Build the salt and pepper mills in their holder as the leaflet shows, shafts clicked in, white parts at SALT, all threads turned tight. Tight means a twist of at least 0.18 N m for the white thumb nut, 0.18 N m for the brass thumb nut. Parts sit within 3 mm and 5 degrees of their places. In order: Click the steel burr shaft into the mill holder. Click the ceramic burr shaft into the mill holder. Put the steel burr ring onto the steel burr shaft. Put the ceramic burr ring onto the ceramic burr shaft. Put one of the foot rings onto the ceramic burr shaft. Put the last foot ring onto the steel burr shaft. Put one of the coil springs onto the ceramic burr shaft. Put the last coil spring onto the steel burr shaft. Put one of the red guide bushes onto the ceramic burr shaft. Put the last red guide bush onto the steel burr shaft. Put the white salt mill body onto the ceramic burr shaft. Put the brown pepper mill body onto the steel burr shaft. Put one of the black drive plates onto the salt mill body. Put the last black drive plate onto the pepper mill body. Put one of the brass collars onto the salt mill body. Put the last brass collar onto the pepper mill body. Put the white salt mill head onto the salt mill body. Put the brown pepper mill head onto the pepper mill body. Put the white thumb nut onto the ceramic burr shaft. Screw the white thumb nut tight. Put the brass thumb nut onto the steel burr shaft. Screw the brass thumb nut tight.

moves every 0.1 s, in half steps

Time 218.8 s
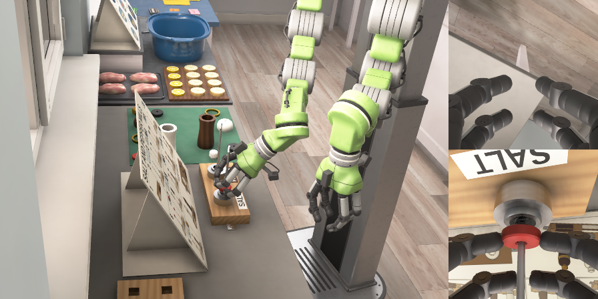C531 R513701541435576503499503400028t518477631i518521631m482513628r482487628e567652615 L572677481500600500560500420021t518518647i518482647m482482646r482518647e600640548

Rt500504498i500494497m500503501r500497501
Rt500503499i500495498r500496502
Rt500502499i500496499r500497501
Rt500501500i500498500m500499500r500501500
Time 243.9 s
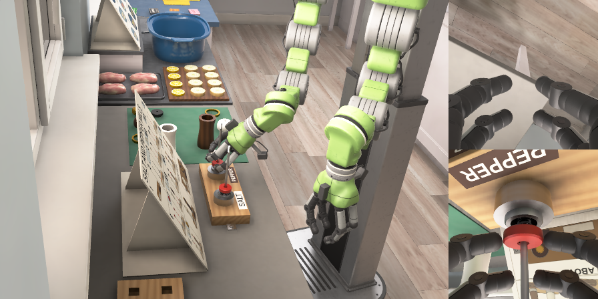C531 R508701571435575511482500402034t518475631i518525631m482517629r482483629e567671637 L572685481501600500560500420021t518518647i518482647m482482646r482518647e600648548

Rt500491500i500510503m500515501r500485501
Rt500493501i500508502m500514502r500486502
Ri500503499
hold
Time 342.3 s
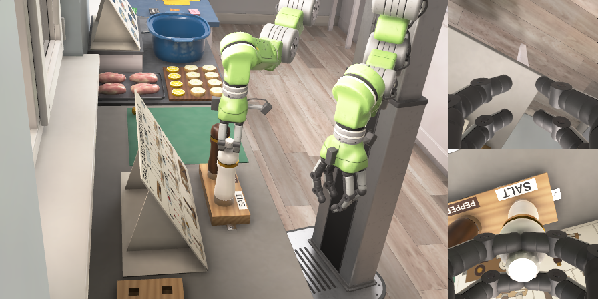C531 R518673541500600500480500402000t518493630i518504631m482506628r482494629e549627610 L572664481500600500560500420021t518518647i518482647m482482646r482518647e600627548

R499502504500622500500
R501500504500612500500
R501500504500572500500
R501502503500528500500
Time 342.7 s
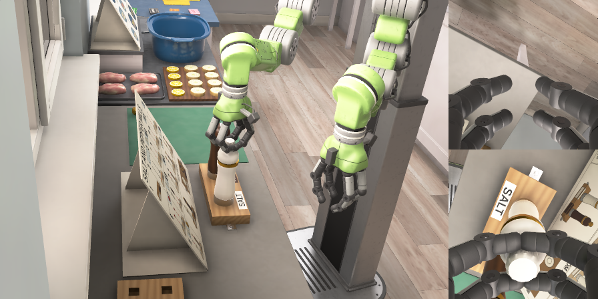C531 R517673541500600500419500442000t518493630i518504631m482506628r482494629e548628609 L572664481500600500560500420021t518518647i518482647m482482646r482518647e600627548

hold
hold
R501498503500500500500
hold
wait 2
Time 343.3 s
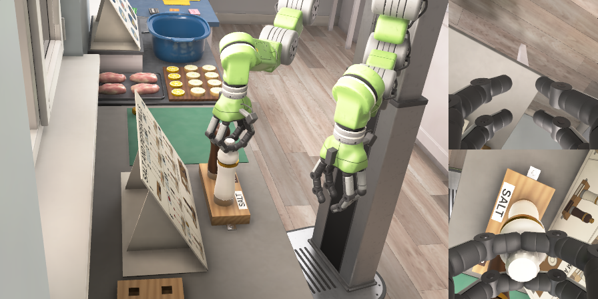C531 R517673541500600500417500444000t518493630i518504631m482506628r482494629e548628609 L572664481501600500560500420021t518518647i518482647m482482646r482518647e600627548

hold
R501498503
hold
Rt500508495i500488492m500492495
Ri500489492
Rt500507495
Ri500490492r500508495
Rt500506495
hold
Rt500504495i500492493m500494495r500506495
R501500503500498500500t500499498i500500497m500499498r500501498
R501502503500476500500t500492500i500510500m500507501r500493501
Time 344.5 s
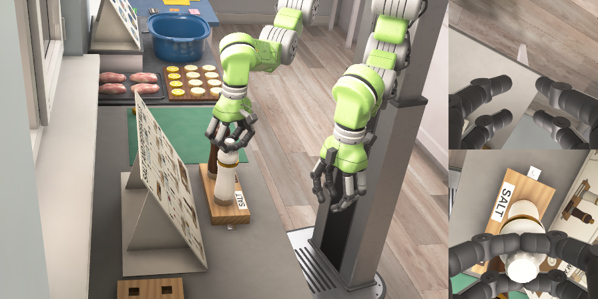C531 R517673541500600500419500442000t518492629i518504628m482506627r482493628e548628609 L572664481501600500560500420021t518518647i518482647m482482646r482518647e600627548

R501500503500430500500t500490502i500514502m500510503r500491503
R501498503500396500500i500513503r500491503
R503498503500382500500t500497501i500507502r500493502
R502498505500380500500i500501501m500501501r500498501
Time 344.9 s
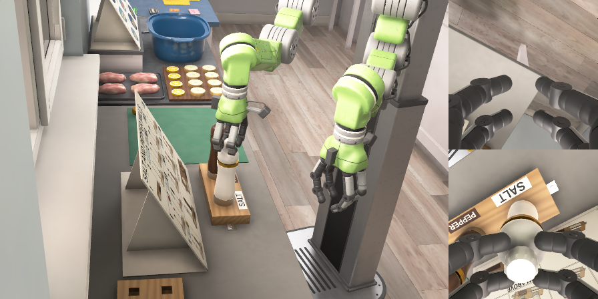C531 R518673540500600500480500402019t518483630i518517631m482515630r482484631e548627609 L572664481501600500560500420021t518518647i518482647m482482646r482518647e600627548

R501500504500378500500t500502500i500499500
R501498504500380500500i500498500r500502500
R501498504500380500500
R501498503500380500500t500501500
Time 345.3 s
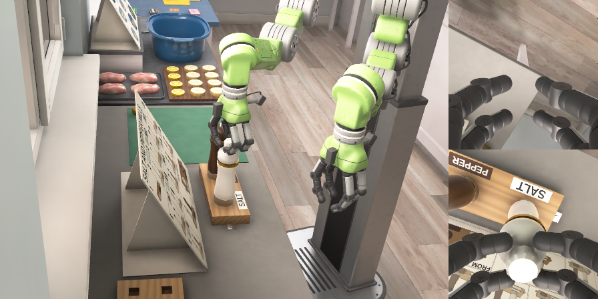C531 R517673541500600500563500422015t518485631i518516631m482515631r482485631e549626610 L572664481501600500560500420021t518518647i518482647m482482646r482518647e600627548

R501498503500378500500i500499500
R503500503500378500500m500499500
R501498503500378500500t500501500i500499500
R501498503500380500500r500501500
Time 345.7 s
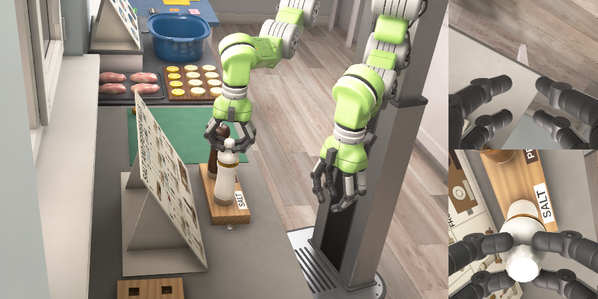C531 R517673540500600500600500500014t518485631i518515631m482514631r482485631e549624610 L572664481501600500560500420021t518518647i518482647m482482646r482518647e600627548

R501498504500380500500
R501498504500380500500
R501498503500378500500
R503498503500378500500
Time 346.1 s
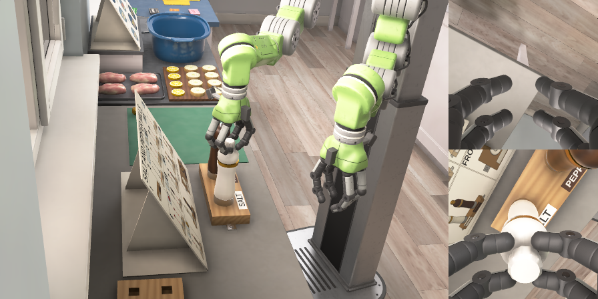C531 R517673541500600500572500569013t518486631i518514631m482514631r482486631e549621610 L572664481501600500560500420021t518518647i518482647m482482646r482518647e600627548

R503498503500378500500
R501498503500380500500
R501498504498380499500
R501498504498378499500
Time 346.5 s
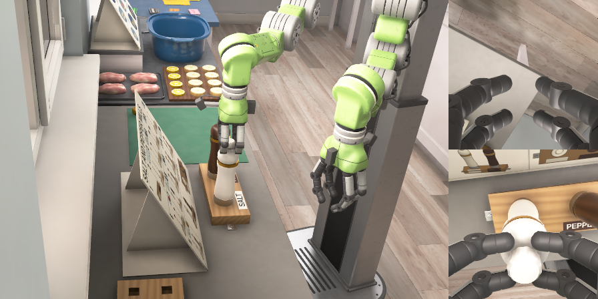C531 R517673541500600500481500598013t518486631i518514631m482514631r482486631e549618611 L572664481500600500560500420021t518518647i518482647m482482646r482518647e600627548

R501498504500380500500
R501498503500380500500
R501498503500380500500
R501498503498378499500
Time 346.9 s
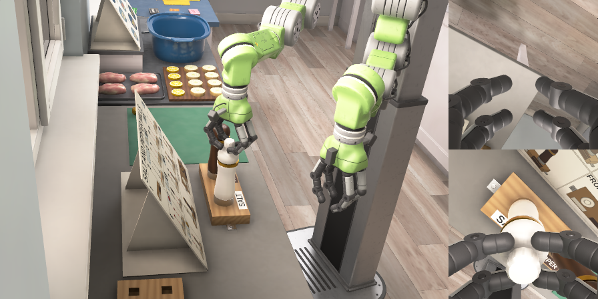C531 R517673541500600501412500548013t518486631i518514631m482514631r482486631e549615611 L572664481501600500560500420021t518518647i518482647m482482646r482518647e600627548

R501498503498378499500
R501498503500400500500
R501498504500448500500
hold
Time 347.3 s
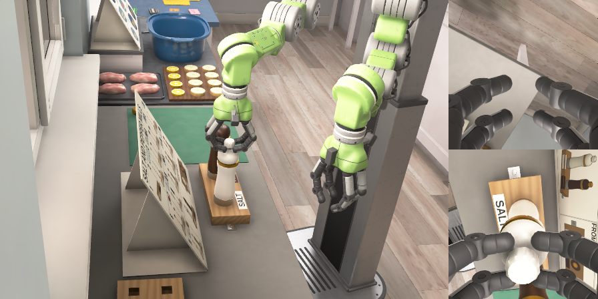C531 R517673541500600500400500492013t518486631i518514631m482514631r482486631e549612611 L572664481501600500560500420021t518518647i518482647m482482646r482518647e600627548

hold
hold
Rt500505500i500495500m500495500r500505500
hold
Ri500495500m500495500r500505500
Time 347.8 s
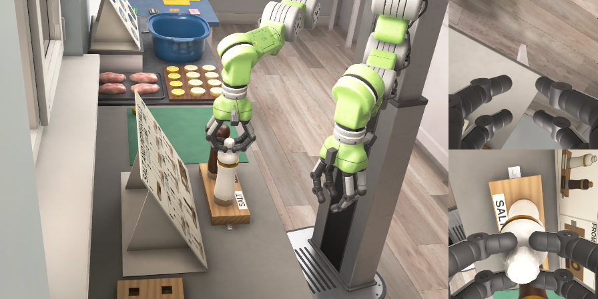C531 R517673541500600500400500493006t518489631i518511631m482511631r482489631e549612611 L572664481501600500560500420021t518518647i518482647m482482646r482518647e600627548

Rt500504500i500495500m500495500r500506500
R501498503499502502500i500495500m500495500
R501498503499510502500t500499499i500499499m500499499r500501499
R501498503500548500500t500501498i500496497m500495497r500505496
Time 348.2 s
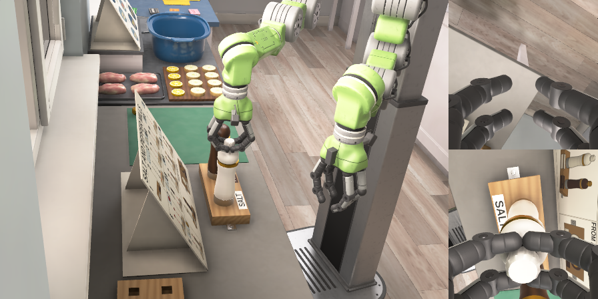C531 R517673541500600500400500496000t518492631i518507631m482508632r482492632e549612612 L572664481500600500560500420021t518518647i518482647m482482646r482518647e600627548

R501500503500588500500t500504496i500492494m500491493r500509493
R501498503500610500500t500509495i500488493m500487492r500513492
R501496503500616500500
R501496503500618500500
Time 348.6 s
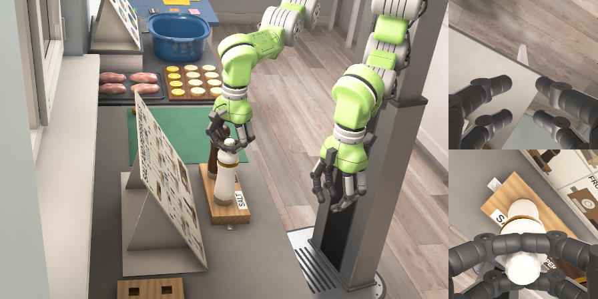C531 R517673541500600500423500563000t518494629i518504629m482505629r482496629e549615611 L572664481501600500560500420021t518518647i518482647m482482646r482518647e600627548

R501496503499618502500m500489494
R501496503499618502500i500490494
R501496503500616500500m500488493r500511493
R501496503500616500500t500506496
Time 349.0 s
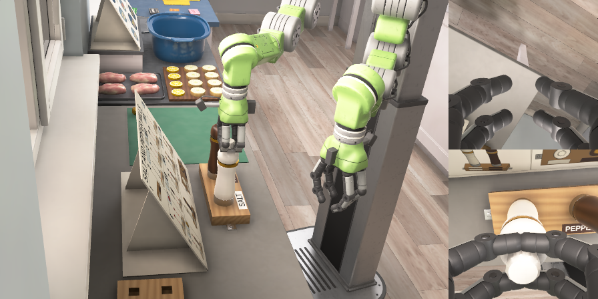C531 R517673541500600500497500600000t518494629i518503629m482505630r482496630e549619611 L572664481500600500560500420021t518518647i518482647m482482646r482518647e600627548

R501496503500618500500t500507496
R501496503500618500500
R499496502500618500500
R501498503500618500500r500512493
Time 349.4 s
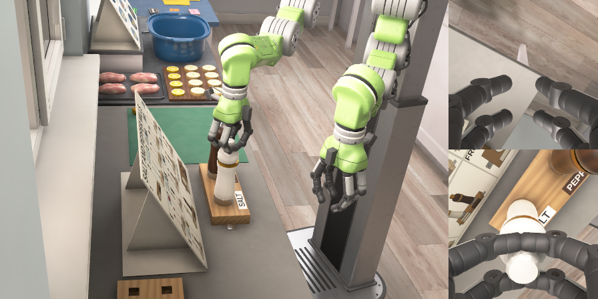C531 R517673541500600500574499567000t518494629i518504630m482505630r482496630e549622611 L572664481500600500560500420021t518518647i518482647m482482646r482518647e600627548

R501498503499616502500m500487493
R501496503500618500500i500489493
R501498503500618500500t500507496m500487492
R501498503500618500500
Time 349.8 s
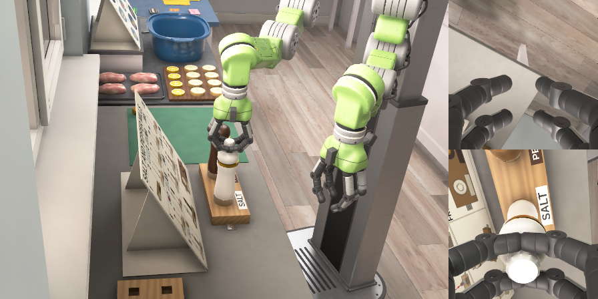C531 R517673541500600500599500488000t518494630i518504630m482505631r482496631e549625610 L572664481501600500560500420021t518518647i518482647m482482646r482518647e600627548

R501498503500616500500
R501498503500618500500
R501498503500618500500
R501498503500618500500
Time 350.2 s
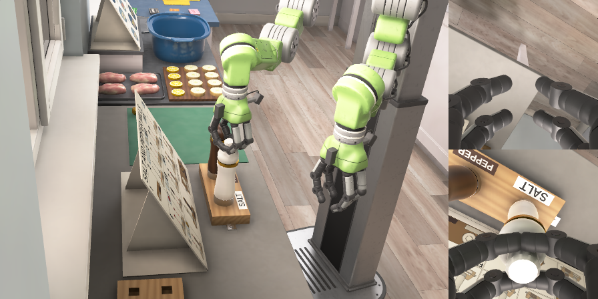C531 R517673541500600500556500417000t518495630i518504630m482505631r482496631e549627610 L572664481500600500560500420021t518518647i518482647m482482646r482518647e600627548

R501498503500616500500
R501498503500616500500
R501498503500618500500
R501498503498618499500
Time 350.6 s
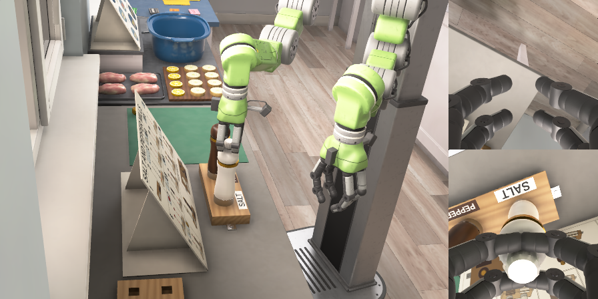C531 R517673541500600500474500403000t518495630i518503630m482505631r482496631e549628610 L572664481501600500560500420021t518518647i518482647m482482646r482518647e600627548

R501498503498618499500
R501498503500618500500
R501498503500610500500
R501498503500570500500
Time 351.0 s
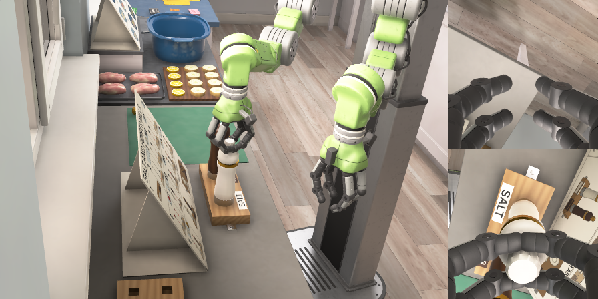C531 R517673541500600500411500455000t518495630i518503630m482505631r482496631e548628609 L572664481501600500560500420021t518518647i518482647m482482646r482518647e600627548

hold
R501498503500504500500t500506496i500491494m500489493r500511493
Rt500507496i500489493m500488492r500512492
Rm500487492
Rt500504497i500494495m500492494r500507494
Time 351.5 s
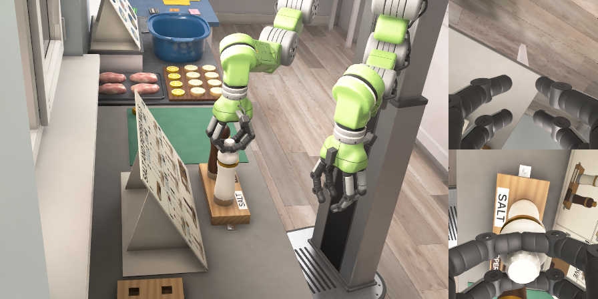C531 R517673541500600500406500466000t518495630i518503630m482505631r482496631e548628609 L572664481500600500560500420021t518518647i518482647m482482646r482518647e600627548

R501498503500490500500t500497499i500503499m500502498r500498498
R501498503500452500500t500492501i500510500m500508500r500491500
R501498503500410500500t500492501i500510501m500509500r500490500
R501496503498388499500t500493501i500510501m500509501r500491501
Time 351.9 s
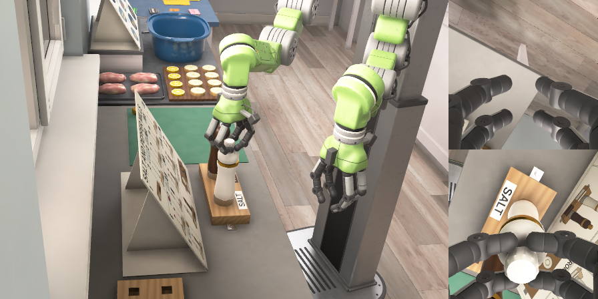C531 R517673541500600500430500429008t518487631i518511630m482512630r482488630e548628609 L572664481501600500560500420021t518518647i518482647m482482646r482518647e600627548

R502498505500384500500i500505501r500494501
R502498505500384500500t500499500i500502500m500502500r500498500
R501498503500382500500r500501500
R501500503500382500500i500499500m500499500r500501500
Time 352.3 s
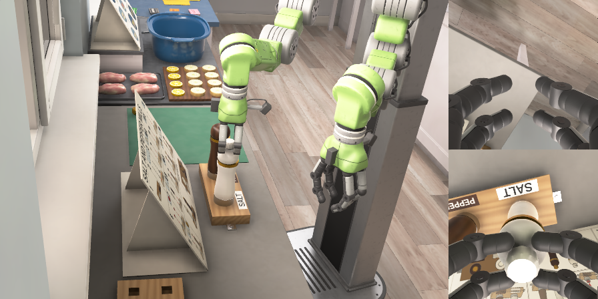C531 R517673541500600500508500400013t518486631i518515630m482515630r482485630e548627610 L572664481500600500560500420021t518518647i518482647m482482646r482518647e600627548

R501500504500384500500
R501498503500382500500
R501496503500382500500
R503498503500382500500
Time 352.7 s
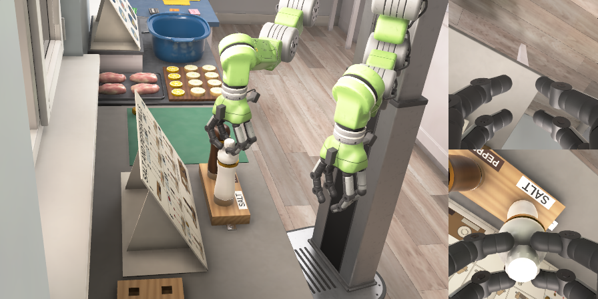C531 R517673541500600500574500432012t518486631i518514630m482514630r482486631e548626610 L572664481501600500560500420021t518518647i518482647m482482646r482518647e600627548

R501498504500384500500
R501498504500384500500
R501498503500382500500
R501498503500382500500
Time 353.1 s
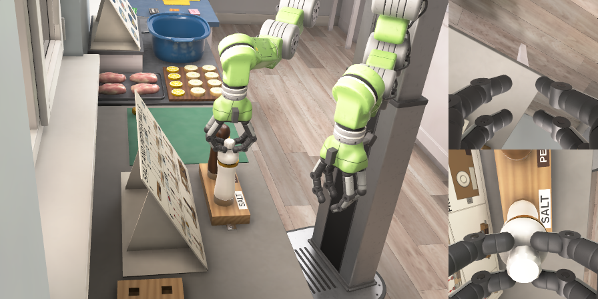C531 R517673541500600501598500522012t518486631i518514630m482514630r482486631e549624610 L572664481501600500560500420021t518518647i518482647m482482646r482518647e600627548

R501498503500384500500
R502498505500384500500
R503498503498382499500
R501498503498382499500
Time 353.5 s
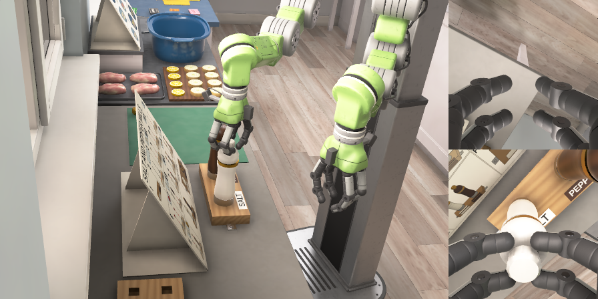C531 R517673540500600500547500588012t518486631i518514630m482514630r482486631e549622610 L572664481501600500560500420021t518518647i518482647m482482646r482518647e600627548

R499498504499382502500
R501498504500384500500
R503498503500382500500
R501498503500382500500
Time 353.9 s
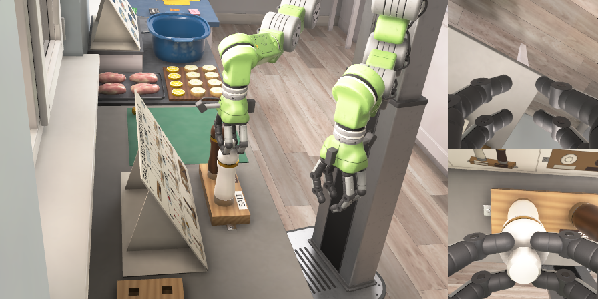C531 R517673541500600500475499597012t518486631i518514630m482514630r482486631e549619611 L572664481501600500560500420021t518518647i518482647m482482646r482518647e600627548

R501498503500382500500
R501498503498384499500
R501498504498382499500
R501498504500382500500
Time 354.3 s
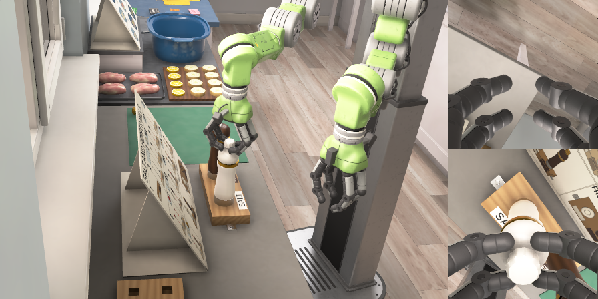C531 R517673541500600500406500534012t518486631i518514630m482514630r482486631e549616611 L572664481501600500560500420021t518518647i518482647m482482646r482518647e600627548

R501496503500392500500
R501498503500432500500e499474497 Le499502497
R501498503500474500500
hold
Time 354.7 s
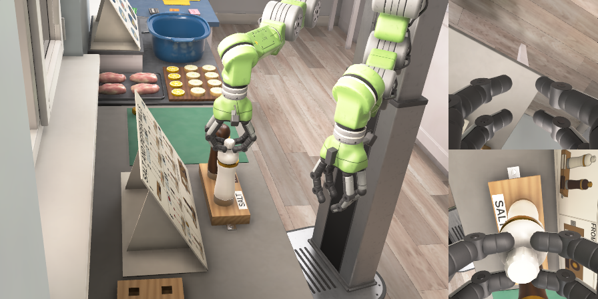C531 R517673541500600500400500493012t518486631i518514630m482514630r482486631e549611611 L572664481501600500560500420021t518518647i518482647m482482646r482518647e600627548

hold
Rt500503500i500497500m500497500r500503500
Rt500505500i500495500m500495500r500505500
Rr500505500
Rt500504500i500495500m500495500r500505500
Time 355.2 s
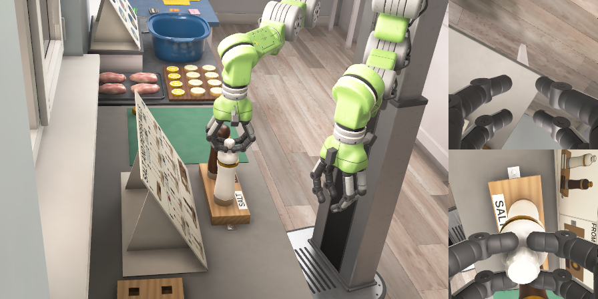C531 R517673541500600500400500493004t518490631i518510630m482510631r482489631e549611611 L572664481501600500560500420021t518518647i518482647m482482646r482518647e600627548

Rt500504500i500495500m500495500r500505500
R501498503500510500500i500495500m500500499r500505500
R501498503500548500500t500504500m500501500r500505500
R501500503500590500500t500501499i500497498m500496498r500504498
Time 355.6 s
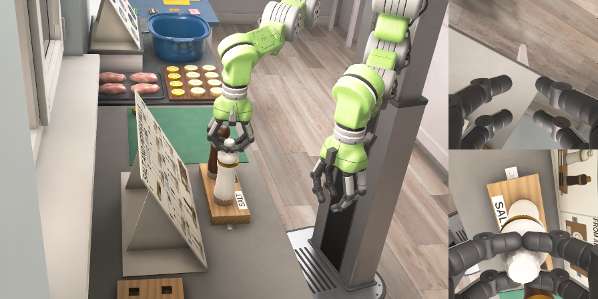C531 R517673541500600500400500508000t518493631i518506631m482510631r482493632e549612611 L572664481500600500560500420021t518518647i518482647m482482646r482518647e600627548

R501500503499610502500t500505496i500492495m500489495r500508494
R501498503499616502500t500508494i500488492m500485492r500511492
R501498503498618499500i500488492m500486492r500512492
R499498502500618500500
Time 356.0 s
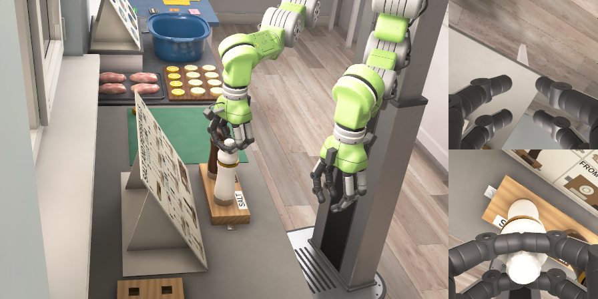C531 R517673541500600500438500579000t518495630i518504630m482506630r482495630e549616611 L572664481501600500560500420021t518518647i518482647m482482646r482518647e600627548

R501496503500618500500i500489493
R501496503500616500500
R501498503500618500500
R501498503500618500500
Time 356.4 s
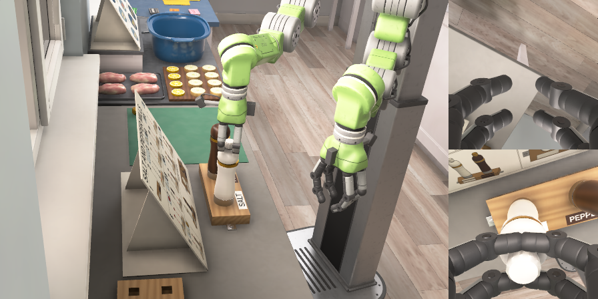C531 R517673541500600500519500598000t518495630i518504630m482506630r482494630e549619611 L572664481501600500560500420021t518518647i518482647m482482646r482518647e600627548

R501498503500618500500
R501498503500618500500
R501498503500616500500
R501498503500618500500
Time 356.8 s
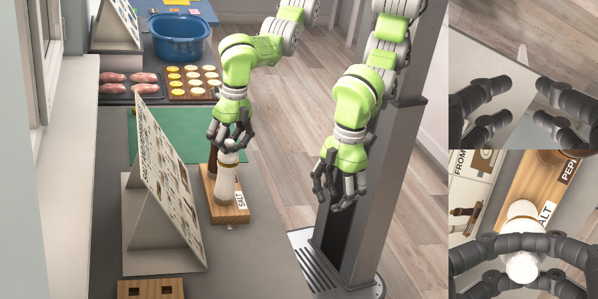C531 R517673541500600500587500550000t518495630i518504630m482506630r482494630e549622611 L572664481500600500560500420021t518518647i518482647m482482646r482518647e600627548

R501496503502618501500
R501496503502618501500
R501498503500616500500
R501498503500616500500
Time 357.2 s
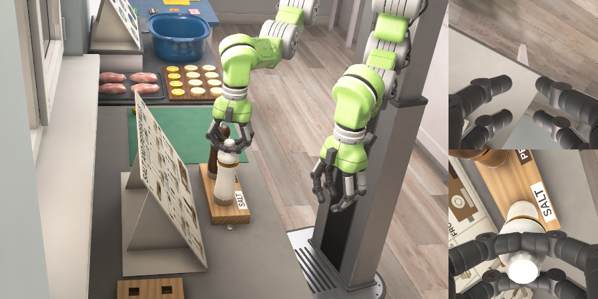C531 R517673541500600501597500477000t518495630i518504630m482506630r482494630e549624610 L572664481501600500560500420021t518518647i518482647m482482646r482518647e600627548

R501498503500618500500
R501498503500618500500
R501496503500618500500
R499498502500616500500
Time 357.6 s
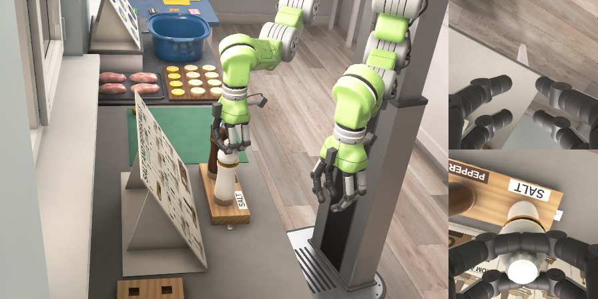C531 R518673541500600500537500407000t518495630i518504630m482505630r482494630e548626610 L572664481501600500560500420021t518518647i518482647m482482646r482518647e600627548

R501498503499618502500
R501496504499618502500
R501498503500618500500
R501498503498618499500
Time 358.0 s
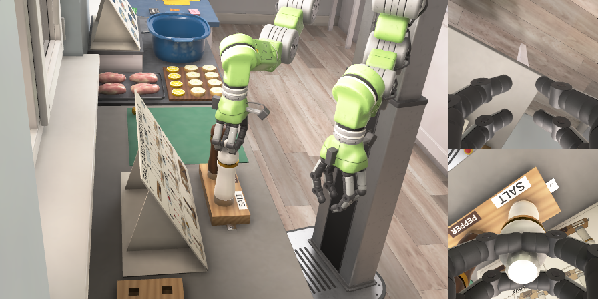C531 R517674541500600500453500412000t518495630i518504630m482505630r482494630e548627610 L572664481500600500560500420021t518518647i518482647m482482646r482518647e600627548

R501496503500616500500t500507496
R501498503500608500500
R501498503500570500500
R501496503499528502500
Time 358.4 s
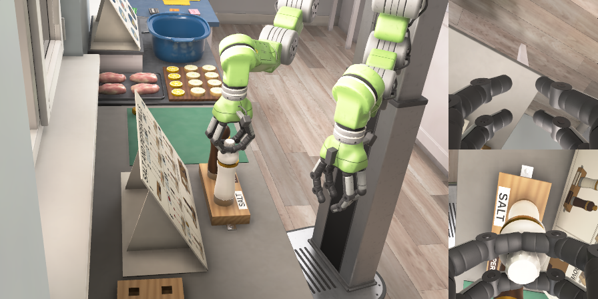C531 R517674541500600500408500461000t519495630i518504630m482505630r482494630e548628610 L572664481501600500560500420021t518518647i518482647m482482646r482518647e600627548

Rt500506496i500491494m500489494r500511494
Rt500505497i500492495m500491495r500509495
hold
Rt500501498i500497497m500495497r500505496
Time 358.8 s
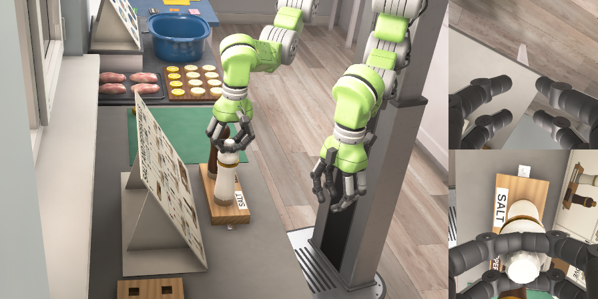C531 R517673541500600500406500466000t519495630i518504630m482505630r482494631e549628610 L572664481501600500560500420021t518518647i518482647m482482646r482518647e600627548

R501498503500490500500t500496499i500504499m500503499r500498498
R501498503500452500500t500492501i500510501m500508501r500493500
R501498503500410500500t500492501i500511501r500492500
R501498503500388500500t500493501i500510501m500508501r500493501
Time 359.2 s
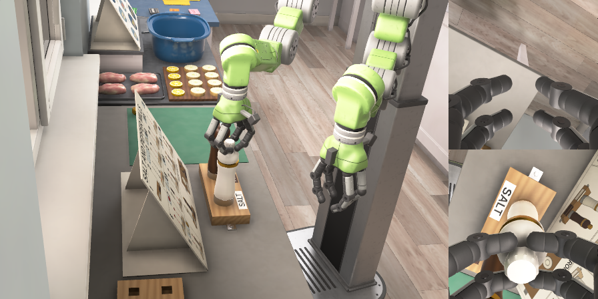C531 R517673540500600500429500429009t519487630i518512630m482512631r482487630e549628610 L572664481501600500560500420021t518518647i518482647m482482646r482518647e600627548

R502498505500382500500t500497500i500504500m500504500r500495500
R502498505501382498500t500499500i500501500m500501500r500499500
R501498504501384498500t500501500i500499500
R501500504500384500500
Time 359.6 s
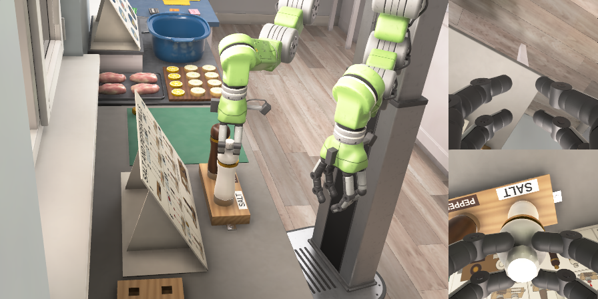C531 R517673541500600500507500400013t519486630i518515630m482514631r482485630e548627610 L572664481501600500560500420021t518518647i518482647m482482646r482518647e600627548

R501498503500382500500r500501500
R501498503500382500500
R501498503500382500500
R503498503500382500500
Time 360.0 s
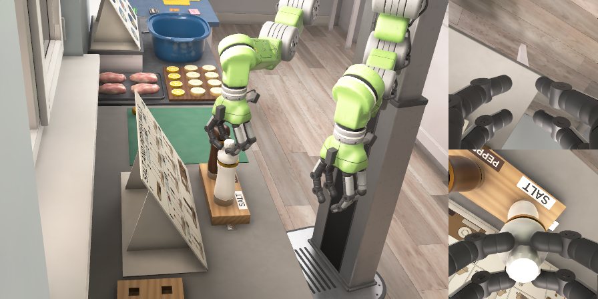C531 R517674541500600500580500440012t519486630i518514630m482514631r482486630e548625610 L572664481501600500560500420021t518518647i518482647m482482646r482518647e600627548

R503498503500382500500
R501498504500382500500
R501498504500384500500
R501498503498384499500
